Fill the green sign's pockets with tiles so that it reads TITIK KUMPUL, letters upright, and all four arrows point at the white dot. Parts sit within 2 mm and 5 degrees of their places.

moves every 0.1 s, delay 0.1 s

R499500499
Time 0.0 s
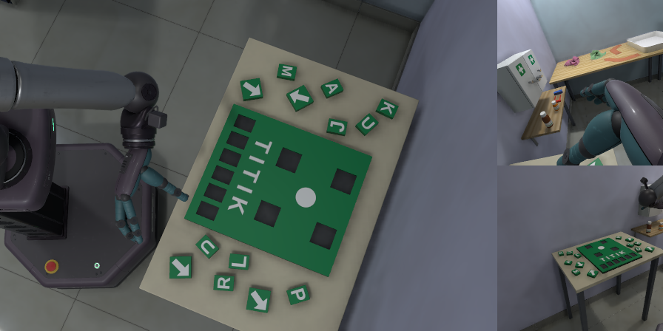C577 R458764289551555434429483431096t515488623i521606624m504606625r487607622l472604602e387684326

B505502500
B517506500
B532511500
B544515499
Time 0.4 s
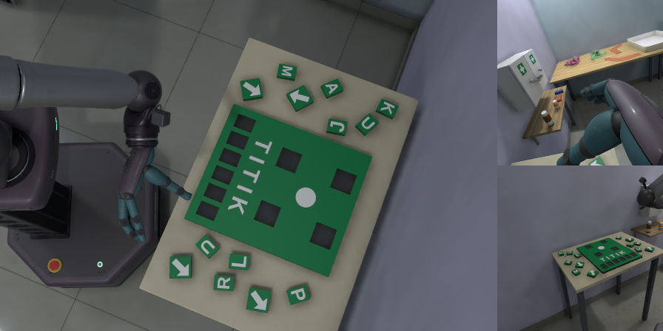C577 R461764290551555434429483431096t515488623i521606624m504606625r487607622l472604602e390684327

B550517499
B549517499
B541514500
B527509500
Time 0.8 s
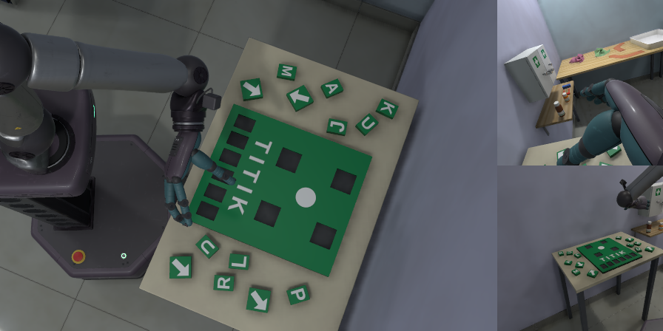C577 R483764297551555434429483432096t515488623i521606624m504606625r487607622l472604602e410685334

B511504500
hold
hold
hold
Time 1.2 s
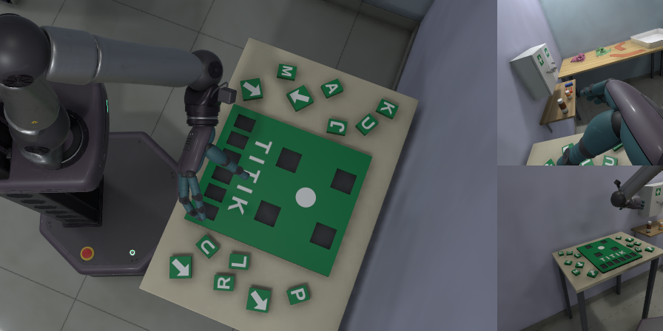C577 R487764299551555434429483432096t515488623i521606624m504606625r487607622l472604602e416684337

hold
R501500500
hold
hold
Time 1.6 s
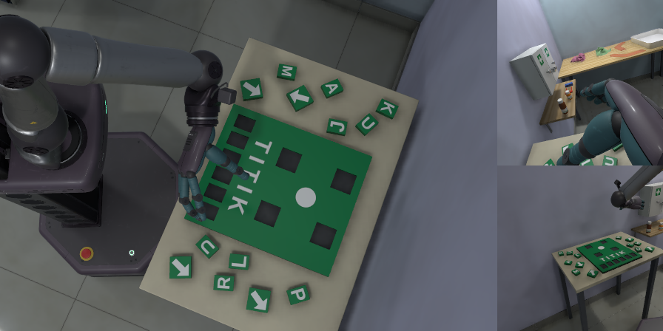C577 R487764299551555434429483432096t515488623i521606624m504606625r487607622l472604602e416685336

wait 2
Ri499500500m500493500r500499500
Ri497500500m500467494r500480501l501492504
Ri495500500m501445473r501448487l503463506
Rm502451457r502438457l507439486
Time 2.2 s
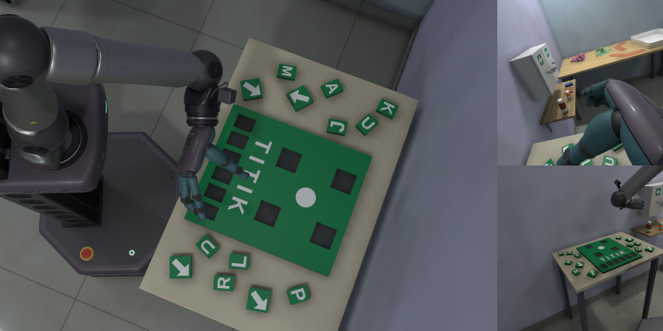C577 R487764299551555434429483432091t515488623i519606624m504582622r487592623l473598605e416684336

Ri497500500m502475462r502461448l506449460
Rm501493480r502488463l504476456
Rm500498493r501499488l500497476
Rm500499495r500500498l500500492
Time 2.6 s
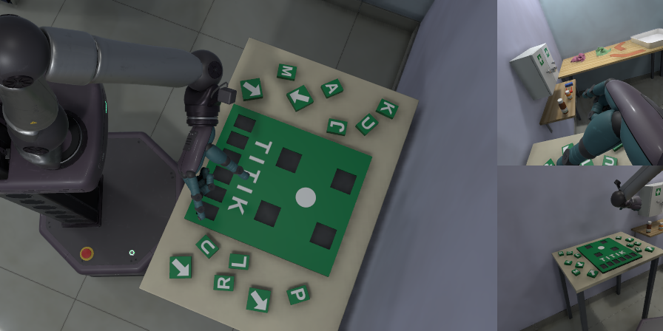C577 R487764299551555434429483432072t515488623i515605624m506544579r490540570l479538566e416684336

Rr500500498
R500500498500499501500l501500498
R503503496499496504500r500500498l501500498
R507506493498492509500l500500498
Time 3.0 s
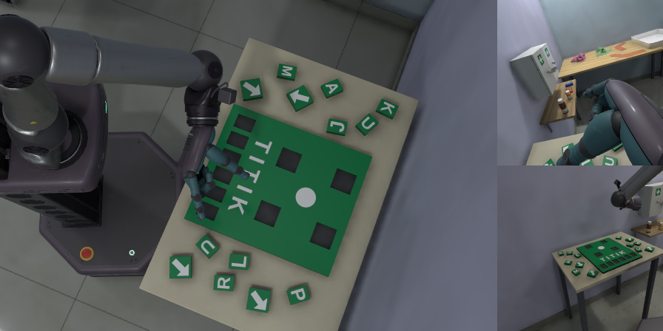C577 R487764299551555434430482431072t515488623i515605624m506543575r490540567l479539562e417684336

R512510489497487516500r500500499
R515514486496482522500l500500499
R517519484495478528500
R518524483493474533500
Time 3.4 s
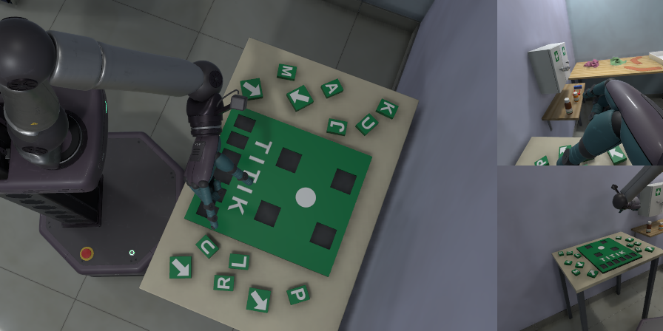C577 R492768295550563440447467422072t515488623i515605624m506543575r490540566l479538560e418685336

R518529483491471538500
R515534484489468543500
R511537485487466547500
R505540486486465549500
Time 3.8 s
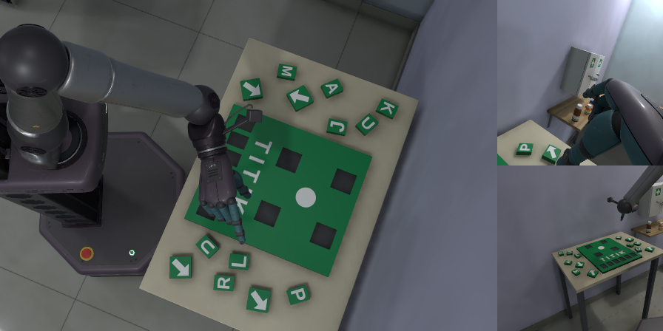C577 R498779290535578448498445416072t515488623i515605624m506543575r490540566l479538560e423686334

R500542488486464550500
R494543490485464549500
R489542492485464547500
R485540493486466544500
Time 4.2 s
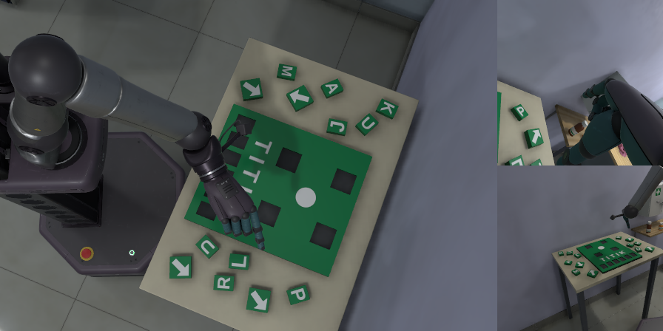C577 R497794286509582443564452440072t515488623i515605624m506543575r490540566l479538560e427688331

R483536495488469539500
R483530496490473534500
R483525497492477528500
R487518498494482521500e504502493
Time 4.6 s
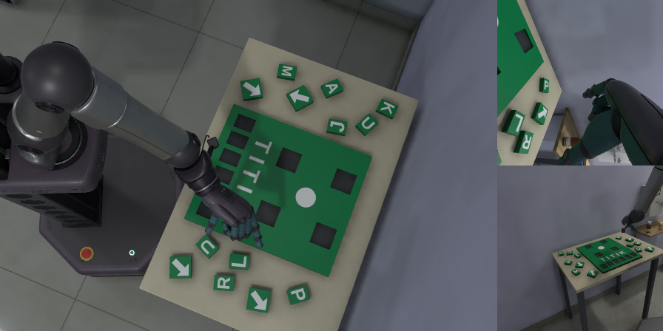C577 R491807283494574433596485475072t515488623i515605624m506543575r490540566l479538560e431690329

R490512499496488514500e502502494
R494506500498494507500
R497502500
hold
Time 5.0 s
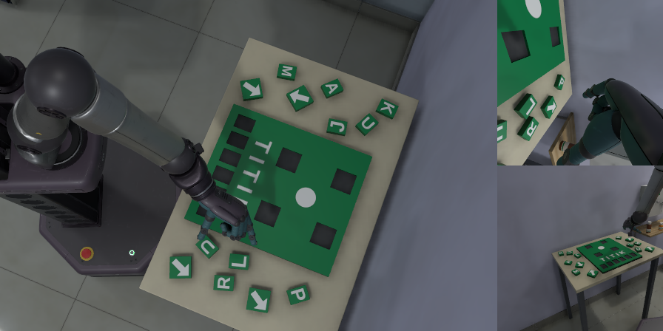C577 R488811283492569428599500489072t515488623i515605624m506543575r490540566l479538560e432691327

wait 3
R498499499
hold
R498499499
hold
hold
R493505498500499500500t500508501i500488501
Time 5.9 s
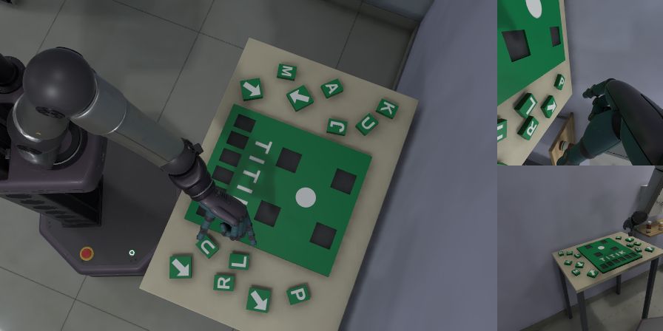C577 R488811283492569428599500489072t515488623i515605624m506543575r490540566l479538560e432691327

R487511495t500512501i500484501
R478521490500498500500t500514501i500491501
R471528487501497500500t500506500i500496500
R465535485501496500500t500502500
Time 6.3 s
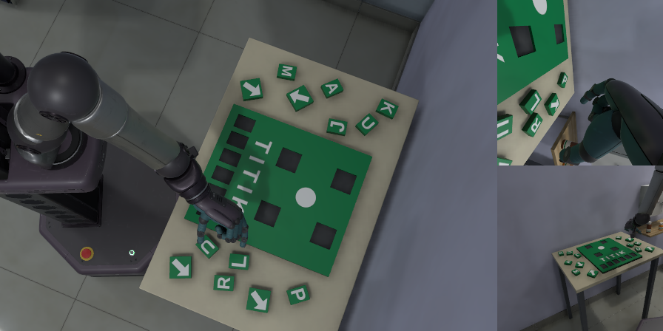C577 R485813282492569428599500490055t515498624i515591625m506543575r490540566l479538560e434692325

R461538484501496499500t500507500i500491500m500500499r500501499l500501499
R459541483501496499500t500502500i500499500r500501500
R459540484501496499500t500501500e528540450
R462534486501496500500e520538452
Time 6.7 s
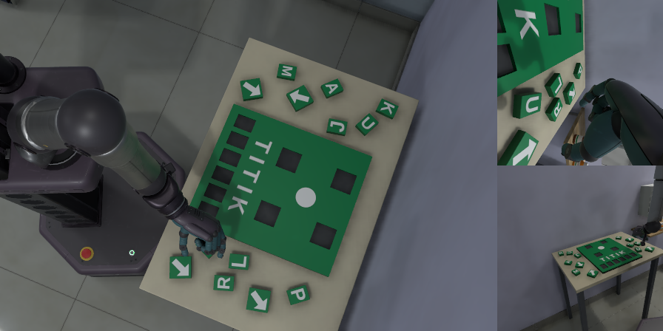C577 R472827276496570428600500495044t515506624i515586625m506543574r490540566l479539559e443701312

R467526488501496500500
R476521491
R483518493500498500500
R491512497
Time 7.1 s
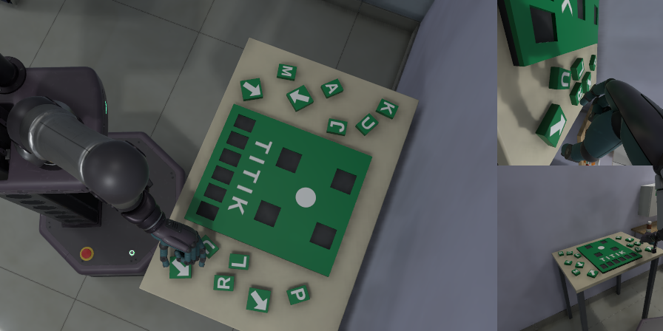C577 R460838271500570429600500499047t515504624i515589625m506543574r490541566l479539559e449713297

hold
hold
hold
hold
hold
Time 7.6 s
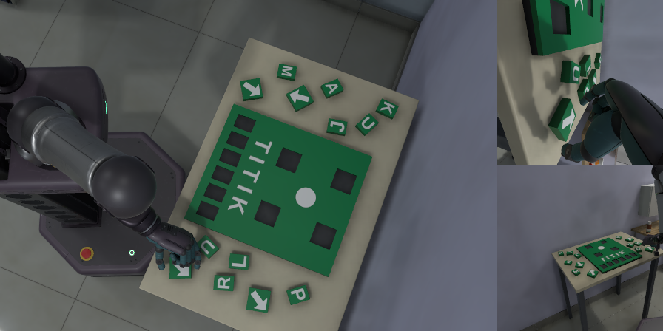C577 R458841271500570429600500500047t515504624i515589625m506543574r490541566l479539559e451717294

R499502500t500505500i500495500
R499505500
Ri500495500
Rt500504500i500495500
Rt500504500i500495500
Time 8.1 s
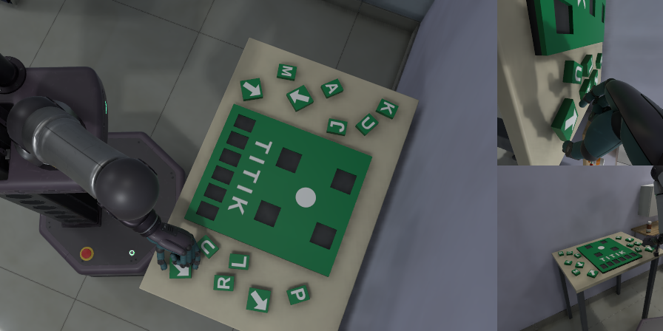C577 R458842271500570429600500500039t515509624i515583625m506543574r490541566l479539559e451719293

R499500501t500504500i500495500
Rt500503500i500495500
Rt500504500i500495500
Rt500504500i500495500
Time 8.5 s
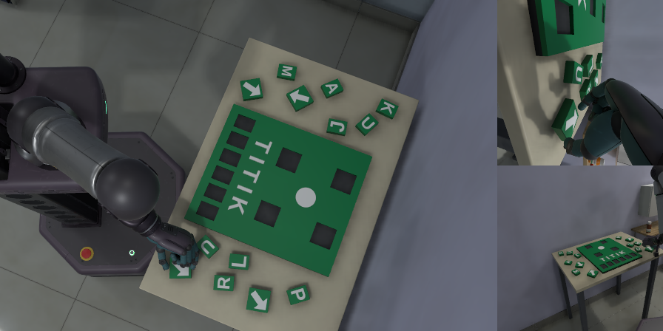C577 R458842271500570429600500500032t515513624i515577625m506543574r490541566l479539559e452719293

Rt500504500i500495500
Rt500504500i500495500m500500501
Rt500504500i500495500
Rt500504500i500495500
